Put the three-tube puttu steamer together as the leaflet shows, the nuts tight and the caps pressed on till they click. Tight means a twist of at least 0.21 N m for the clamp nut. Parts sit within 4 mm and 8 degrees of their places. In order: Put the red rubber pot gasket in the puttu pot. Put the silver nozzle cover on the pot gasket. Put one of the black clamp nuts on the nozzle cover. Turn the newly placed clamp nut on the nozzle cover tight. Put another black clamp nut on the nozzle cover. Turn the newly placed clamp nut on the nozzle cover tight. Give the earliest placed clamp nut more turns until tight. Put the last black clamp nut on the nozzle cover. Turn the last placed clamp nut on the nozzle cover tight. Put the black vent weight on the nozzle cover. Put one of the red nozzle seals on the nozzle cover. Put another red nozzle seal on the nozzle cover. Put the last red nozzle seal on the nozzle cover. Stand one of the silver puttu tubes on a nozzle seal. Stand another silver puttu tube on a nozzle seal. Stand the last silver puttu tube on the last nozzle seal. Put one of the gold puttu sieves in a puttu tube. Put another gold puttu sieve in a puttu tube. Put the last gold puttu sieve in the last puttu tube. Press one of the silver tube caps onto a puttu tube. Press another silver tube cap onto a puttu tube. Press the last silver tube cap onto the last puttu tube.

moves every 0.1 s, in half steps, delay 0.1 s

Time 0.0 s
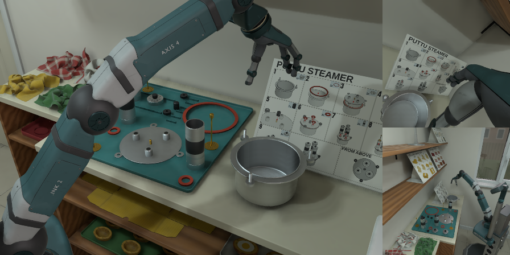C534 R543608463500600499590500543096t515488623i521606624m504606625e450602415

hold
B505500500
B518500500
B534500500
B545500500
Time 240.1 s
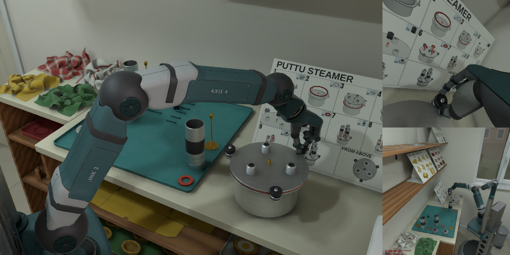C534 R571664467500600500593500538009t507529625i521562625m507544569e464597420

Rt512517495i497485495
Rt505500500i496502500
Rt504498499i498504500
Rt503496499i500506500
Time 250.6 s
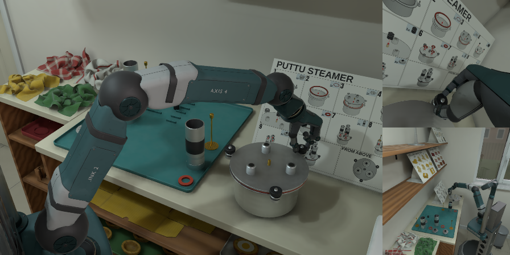C534 R571664467500600500593500537011t515527624i516564626m506544572e464597420

Ri502484495m500500497
Rm500500497
Rm500500497
hold
Rm500500497
hold
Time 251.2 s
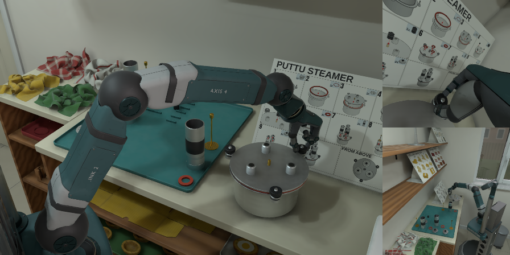C534 R571664467500600500593500537011t516528624i515564625m506544567e464597420

Rm500500497
hold
hold
Rt500516496m500501499
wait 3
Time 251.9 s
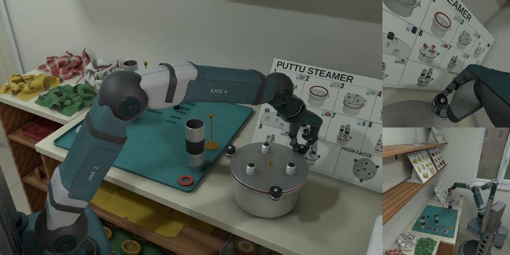C534 R571664467500600500593500537012t515528624i515564625m506545563e464597420

hold
Rt501508498i502492498m500500501
Rt500496500i500504500m500500502
Rt498495500i501505500m500500503
Rt493497500i507502500m500500503
Rt487502500i512498500
Rt485506500i514494500m500500502
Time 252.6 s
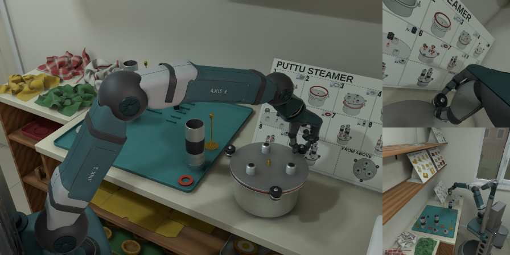C534 R571664467500600500593500537017t511524624i520568626m506545566e464597420

Rt490508500i509493500
Rt499510500i501490499m500500502
Rt508514499i494486497
Rt513516498i492484495
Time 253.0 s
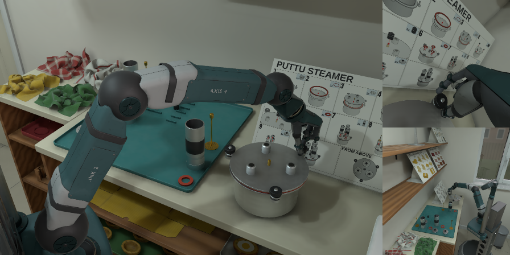C534 R571664467500600500593500538004t500533625i530559625m506545568e464597420

Rt514510499i493487496
Ri493488495
Rt514510497
Rt514511497i493487494
Rt515512496i493487494m500500501
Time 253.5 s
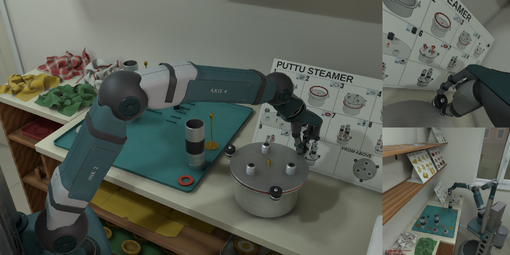C534 R571664467500600500593500538004t502533625i527560626m506545569e464597420

Rt516513496
Rt516514495i495486494
Rt516515495i496485494
Rt516516496
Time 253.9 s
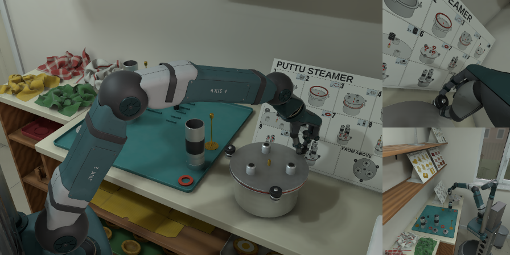C534 R570664468500600500593500538007t504531624i522562626m506545570e464597420

Rt511497501i496503500
Rt510495501i497505500
Rt508495501i499505500
Rt499498500i504502500
